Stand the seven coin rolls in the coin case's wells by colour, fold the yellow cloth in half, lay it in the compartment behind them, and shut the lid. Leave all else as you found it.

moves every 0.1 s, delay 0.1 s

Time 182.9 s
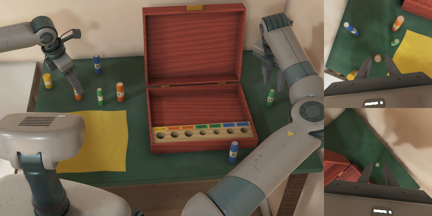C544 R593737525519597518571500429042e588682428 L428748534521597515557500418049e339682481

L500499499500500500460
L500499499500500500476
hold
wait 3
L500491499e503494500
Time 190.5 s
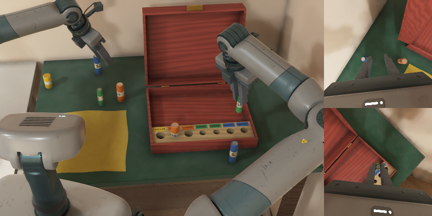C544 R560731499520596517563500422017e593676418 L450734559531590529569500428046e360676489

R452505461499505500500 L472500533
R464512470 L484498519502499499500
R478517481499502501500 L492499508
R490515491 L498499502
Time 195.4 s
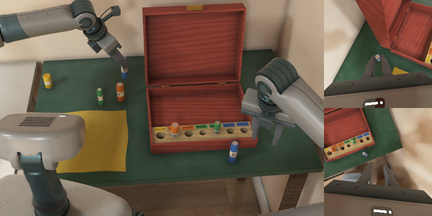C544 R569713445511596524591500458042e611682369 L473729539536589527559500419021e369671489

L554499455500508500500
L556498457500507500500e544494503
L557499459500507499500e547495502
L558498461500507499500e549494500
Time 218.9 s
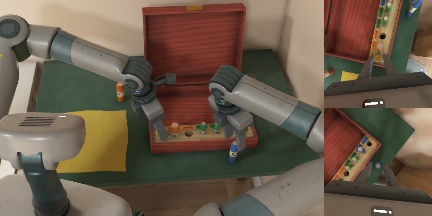C544 R555742465521597514557500418045e604681399 L500746483523597511543500410038e401664488

R498510499500500500460 L474477534
R498503500500500500460 L466487546
R498500500500500500460 L463492551500500500511
R499499500500499500479 L462495552e463512504
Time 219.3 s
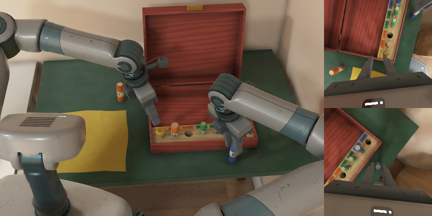C544 R555746465521597514557500418021e605682400 L493739492523597511543500410038e393664489

R499497500 L462495552e465511503
R499487500 L461495552e468511502
R500475502 L462495552e471513502
R505465512 L462495552e475514502
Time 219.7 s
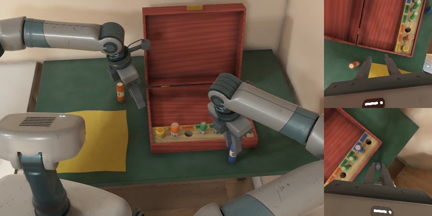C544 R555744465520597514558500418021e605681399 L479738512524597511542500409049e378669490

R510462523 L463495549e479512501
R517469536 L469496541e485510501
R520478543 L477498531e490508501
R522487547 L486498518e495505501
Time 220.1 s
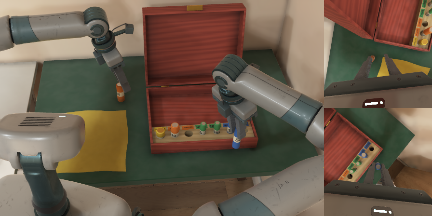C544 R558734471520597514558500418021e603678401 L468737527524597511542500409049e372671490

R521494544 Le499503501
R515504532
R509511518
R504511507
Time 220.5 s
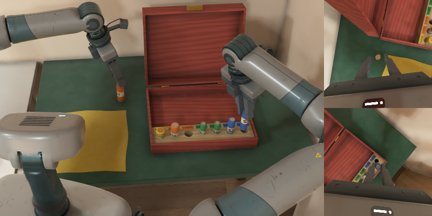C544 R565732487520597514558500418021e599678408 L465737532523597511543500410049e371672490

hold
hold
hold
hold
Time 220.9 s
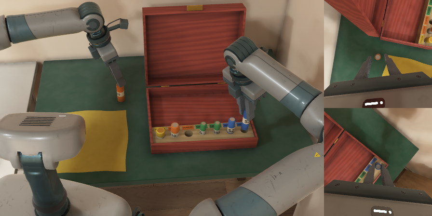C544 R566735488520597514558500418021e600679409 L465736531523597511543500410049e371672490

R498500499
R498502499
R499504499
R499505499
R499505499
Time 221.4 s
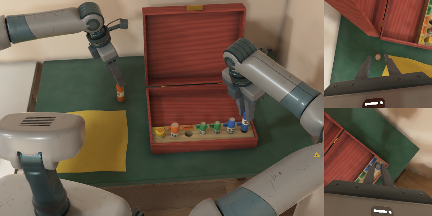C544 R566736488521597514558500418021e600679409 L465736531523597511543500410049e371672490

R499505499
R499506499
R499506499
R499505499
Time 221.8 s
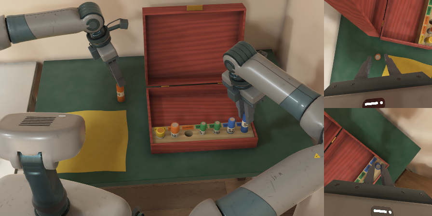C544 R566739488520597514558500418021e600680409 L465736531523597511543500410049e371672490

R499505500
R499505500
R499506499
R499506499e499500502
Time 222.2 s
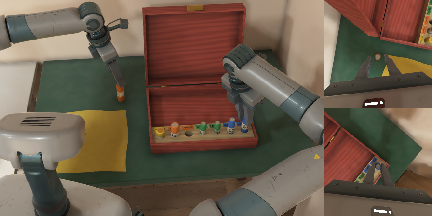C544 R566741488520597514558500418021e600681409 L465736531523597511543500410049e371672490

R499505499
R499505499
hold
hold
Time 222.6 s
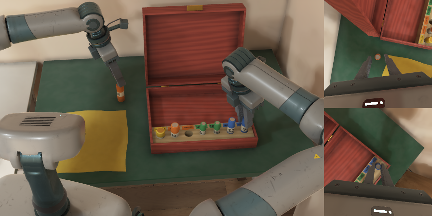C544 R566744488520597514558500418021e601682409 L465736531523597511543500410049e371672490

R499499499
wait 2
R499499499500500500512 L499512501
R499496499 L499523502
R501483499 L499530501499500499500
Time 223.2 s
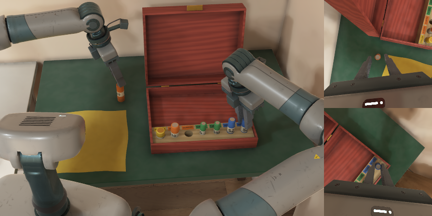C544 R566744488520597514558500418033e601682409 L465738532523597511543500410049e371674491

R503471499 L499527501e499514504
R505469498500494499500 L499519499e501509503
R507475498499487499500 L499510499500500500460
R508485497498481499500 L499504499500500500460
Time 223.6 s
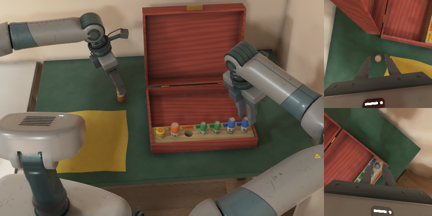C544 R567736488520597515561500420033e601679407 L465747532524597510543499410047e370678492

R507491498497478499500 L500501499500500500468
R507494498497477499500
R507495498497477499505 L499498499
R507496498497477499500 L499486499
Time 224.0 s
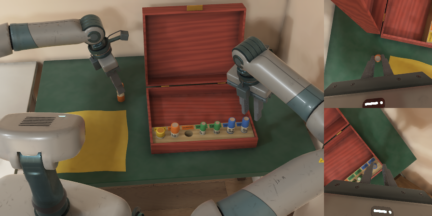C544 R570733487517597516579497438033e602680404 L465747532524597511543499410024e370678492

R508496497498477499500 L501472498
R508496496498477498500e503501493 L510460491
R509497496498477498500 L522459482501500500500
R509497496497477499500 L534469471
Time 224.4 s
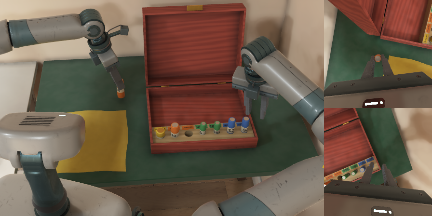C544 R572732487514597518591494459033e604681401 L466741531524597510543499410024e371675491

R509498496497477499500 L543482463e534483498
R509498497497477499500 L547492459e538485498
R509497497497476499500 L548495457e540487498
R509497496497476499500 L548496457e542489497
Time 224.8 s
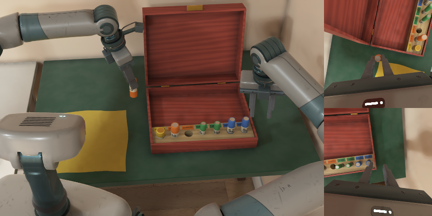C544 R576732486510598518599492489038e605682398 L481733519523597511543500410024e385667490

R509497496497477499500 L548496457e544491496
R508497496498477498500 L548496457e546492495
R508497496498478498500 L549496456e547492493
R507497497498481499500 L549496456e548492491
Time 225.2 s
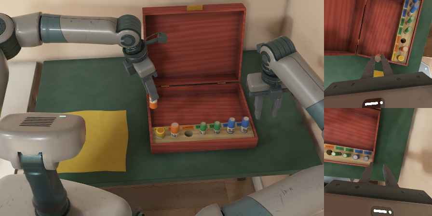C544 R579731485507598517599491513038e606683397 L496733507523597511543500410024e396664489

R505498497498486499500 L548496456e549493488
L547498458e549495487
R500499499500496500500 L544501461e547498487
R499498499500499500500 L532508470e536502491
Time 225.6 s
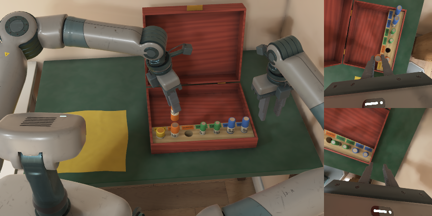C544 R582731484505599516594491532038e606684396 L515732491523597511543500410024e416660484

L519515481
L507513492
hold
L499501499
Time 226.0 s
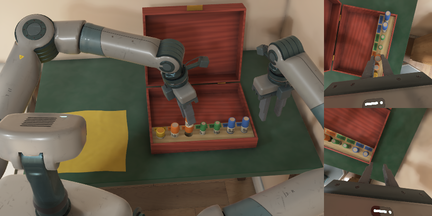C544 R582731484504599515594491532038e606684396 L522736485524597511543500410024e422662483

hold
hold
hold
L499499499
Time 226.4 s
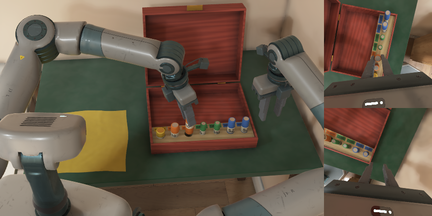C544 R582731484504599515594491532038e606684396 L522737484524597511543500410024e422662483

L499501499
L498503499
L498505499
L498505499
L498505499
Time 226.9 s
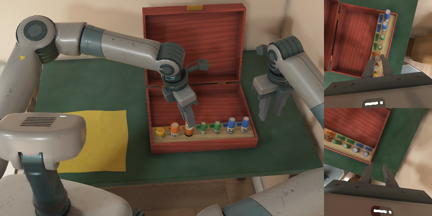C544 R582731484504599515594491532038e606684396 L522738484524597511543500410024e422663483

L499505499
L499505499
L499505499
L499505499
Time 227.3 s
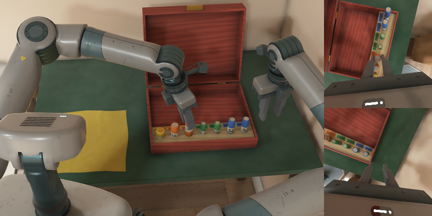C544 R582731484504599515594491532038e606684396 L522741484524597511543500410024e422664484

L499506499
L499506499
L499506499
L498506499
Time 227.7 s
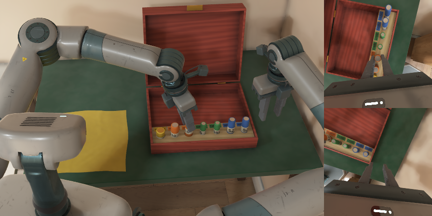C544 R582731484504599515594491532038e606684396 L522743484524597511543500410024e422665484

L498506500
hold
L499501500
hold
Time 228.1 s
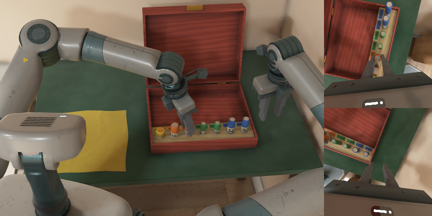C544 R582731484504599515594491532038e606684396 L522746484524597511543500410024e422667485

hold
R484498500500495500500 L499498499500500500512
R467499501499490499500 L499496499
R449499501498484499500 L498483499e499492497
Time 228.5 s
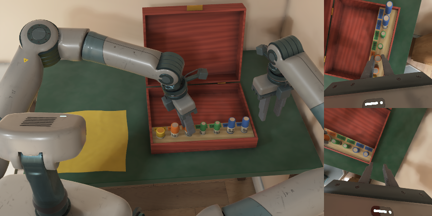C544 R579731484504599516593491535038e606683397 L522745484524597511543500410036e422667485

R439499501497481499500 L493469499e494485495
R434498501497479499500e484489530 L476464500500502501500e479481498
R432498501497478499500e482488533 L457469499499505503500e465484502
R431498501497478499500e479488535 L441484499499507504500e451491508
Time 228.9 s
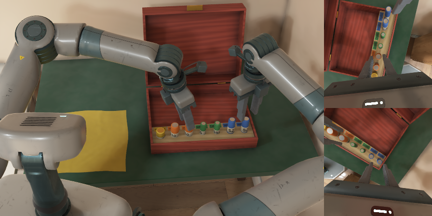C544 R562731485503599514585491552038e603681404 L520738484523597511542500409036e420662484

R430499501497478499500e477490537 L432497499499507505503e445498510
R431499501497479500500e475491539 L428507499499507505500e442503510
R432499500497479500500e472492540 L427510499498507505500e441506508
R432499500497479500500e469492540 L427511499498508506500e441508506
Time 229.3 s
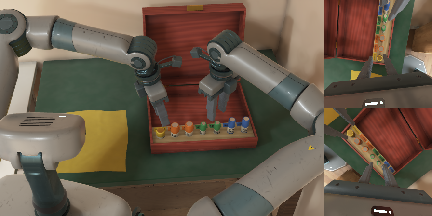C544 R539731485501599511569492572038e595677416 L499735484520598508535501406039e401659486

R431499500498478499500e465492541 L427511499498508506500e441509504
R431499501498478499500e462492542 L427511499499508506500e441510501
R432499501497478499500e459493542 L427511499499508506500e440511498
R432499501497479500500e456495541 L427511499499507506500e440513495
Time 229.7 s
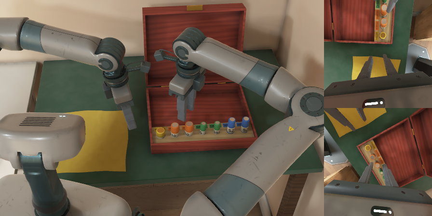C544 R516731486500600508548493587038e583673430 L475739484515599505526501403039e381662487

R432499501497479500500e453496540 L427510499498507505500e439514492
R432500500497478500500e451497538 L427510499498507506500e439515489
R433500500498478499500 L427510499498508506500e440516486
R435503500498478499500 L428510499499508506500e441517483
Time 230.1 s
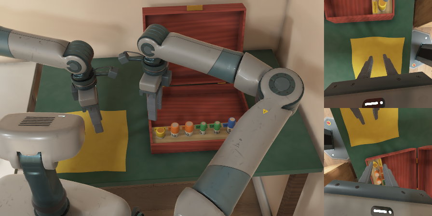C544 R490731486500600503521497598038e563670446 L447743484509600502516501401039e354667483

R439507500498479499500 L429511499499507506500e442518480
R450522500498483500500 L433518499499507505500e447522480
R464538500499489500500 L440525499499506505500e454524482
R480552500 L459530499499505504500
